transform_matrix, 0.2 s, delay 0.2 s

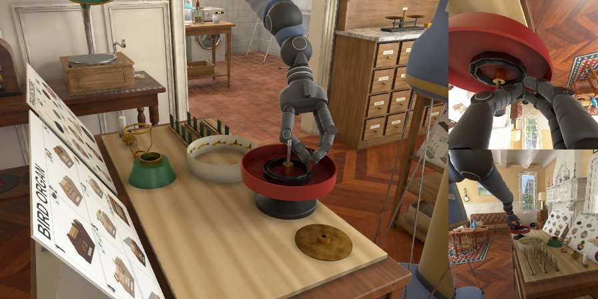R 640 81 133, 17 66 -73, -95 30 5, 0, tips 0 -10 176, 15 10 177, -15 10 177. Camera 1069 731 493, -30 -86 -42, -94 33 0
matrix: -0.248 -0.954 0.169 0.640 -0.689 0.296 0.662 0.081 -0.681 0.048 -0.731 0.133; gripper: 0.000; thumb: 0.000 -0.010 0.176; index: 0.015 0.010 0.177; middle: -0.015 0.010 0.177

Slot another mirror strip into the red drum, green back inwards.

matrix: -0.340 -0.903 0.262 0.641 -0.647 0.427 0.632 0.088 -0.683 0.045 -0.729 0.131; thumb: 0.000 0.017 0.161; index: 0.015 -0.014 0.165; middle: -0.015 -0.011 0.166
